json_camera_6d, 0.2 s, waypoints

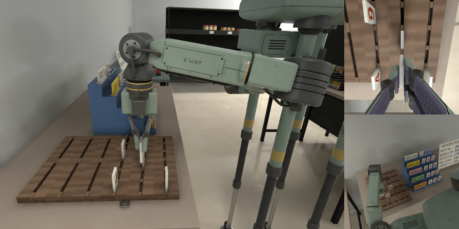R -84 76 586, -3 92 38, 100 1 7, 5. Base. Camera 400, 3 -92 -38
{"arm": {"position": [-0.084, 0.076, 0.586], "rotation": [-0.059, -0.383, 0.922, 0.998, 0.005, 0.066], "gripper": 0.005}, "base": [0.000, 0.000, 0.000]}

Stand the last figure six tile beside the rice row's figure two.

{"arm": {"position": [-0.093, 0.021, 0.591], "rotation": [-0.060, -0.383, 0.922, 0.998, 0.004, 0.066], "gripper": 0.000}, "base": [0.000, 0.000, 0.000]}
